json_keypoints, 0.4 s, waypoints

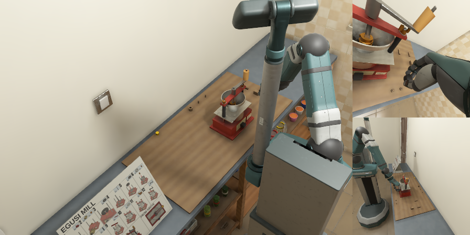R 391 416 173, 0 0 -100, 64 77 0, 14, tips 14 32 124, 24 60 125, 5 62 126. Base. Camera -793 -190 1378, 48 51 -71, 67 -74 -8
{"arm": {"points": [390.1, 415.7, 293.4, 379.7, 402.6, 173.3, 401.7, 428.9, 173.4], "thumb": [14.2, 31.8, 124.2], "index": [23.9, 60.1, 124.9], "middle": [5.3, 62.0, 125.6]}, "base": [0.0, 0.0, 0.000]}

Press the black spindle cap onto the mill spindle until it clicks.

{"arm": {"points": [380.5, 427.1, 408.0, 374.5, 418.9, 288.0, 386.9, 434.6, 288.0], "thumb": [16.2, 54.4, 116.1], "index": [21.9, 49.1, 121.0], "middle": [5.6, 49.3, 120.1]}, "base": [0.1, 0.0, 0.000]}
